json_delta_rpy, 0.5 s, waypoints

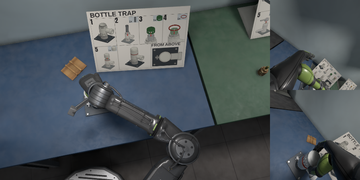R 509 -65 166, 0 0 -100, 78 62 0, 53, tips 16 13 124, 23 81 125, 6 81 125, -10 43 56, -22 42 50. L 416 173 424, 53 -83 -18, -79 -56 24, 96, tips 15 12 123, 21 -106 124, 4 -106 125, -13 -107 122, -28 -104 102. Base. Camera 206 -273 1096, 33 4 -94, 8 -100 -1

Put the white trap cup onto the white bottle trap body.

{"right": {"position": {"x": -0.5, "y": 1.1, "z": -2.3}, "rotation": {"roll": -0.5, "pitch": 0.0, "yaw": -59.3}, "grip": 0.40, "thumb": {"thumb_x": 0.0, "thumb_y": 15.9, "thumb_z": -2.0}, "index": {"index_x": -0.4, "index_y": -8.2, "index_z": -0.4}, "middle": {"middle_x": 0.0, "middle_y": -9.1, "middle_z": -2.0}, "ring": {"ring_x": -0.1, "ring_y": 0.2, "ring_z": -0.4}, "little": {"little_x": 0.4, "little_y": 0.0, "little_z": 0.1}}, "left": {"position": {"x": 0.2, "y": -0.1, "z": 0.0}, "rotation": {"roll": 0.1, "pitch": 0.0, "yaw": 0.0}}, "base": {"forward": 0.0, "left": -0.1, "turn_left": 0.0}}
